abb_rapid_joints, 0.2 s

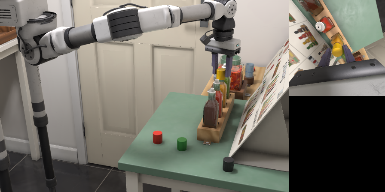R joints 23 109 -99 72 -69 88 165, 837 143 171, 1 0 -100, -89 46 -1, 40. Torso joints 583. Base. Camera 892 -1272 712, -21 89 -41, 98 22 -3
MoveAbsJ [22.8,109.2,-98.9,72.3,-69.4,87.6,165.3], vmax, fine, tool0;
g_MoveTo 40.1;
Set_torso [582.7];
Set_base [0.0,0.0,0.0];

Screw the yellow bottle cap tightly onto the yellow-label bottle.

MoveAbsJ [23.0,108.9,-98.2,72.5,-70.0,87.8,158.7], vmax, fine, tool0;
